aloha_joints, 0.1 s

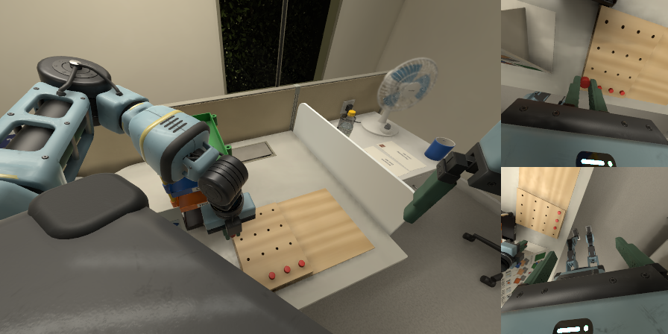R joints 113 29 -62 116 -69 115 -87, 347 -116 454, 0 0 -100, 0 -100 0, 110. L joints 119 51 -122 138 78 -70 -40, 308 212 188, 2 1 -100, 80 -60 1, 17. Torso joints 482. Base. Head 32 44. Camera 128 44 658, 61 38 -69, 53 -85 0
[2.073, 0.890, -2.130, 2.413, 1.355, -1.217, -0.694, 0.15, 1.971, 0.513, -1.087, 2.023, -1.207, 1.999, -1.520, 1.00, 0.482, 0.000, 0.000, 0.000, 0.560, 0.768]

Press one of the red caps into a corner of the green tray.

[2.220, 1.027, -2.134, 2.413, 1.498, -1.276, -0.873, 0.00, 1.972, 0.512, -1.087, 2.022, -1.207, 2.000, -1.519, 1.00, 0.482, 0.000, 0.000, 0.000, 0.559, 0.768]
